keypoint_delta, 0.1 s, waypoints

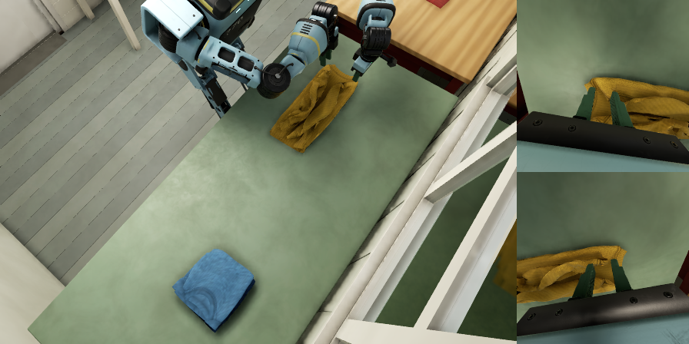R 232 1106 911, 16 98 -12, 58 0 81, 30. L 352 1108 835, -5 100 5, -63 1 -78, 28. Base. Camera 1180, -3 93 37, 100 3 0

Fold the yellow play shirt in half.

R506504507499501503502499501 L500503499500500499498500500 B500499500
